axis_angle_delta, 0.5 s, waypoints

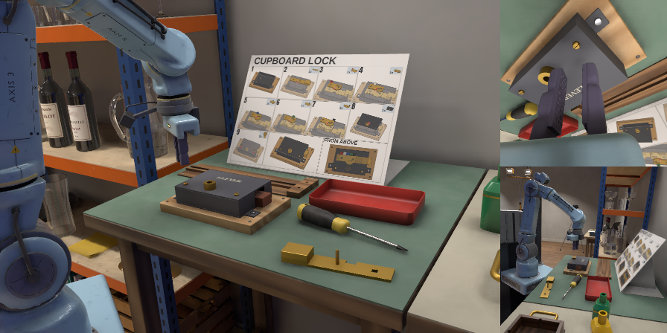R 363 161 116, 0 0 -100, 2 100 0, 17. Base. Camera 124 -684 375, 40 86 -32, 90 -44 -7

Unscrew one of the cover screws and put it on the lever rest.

position: 0.0 -0.4 -4.6
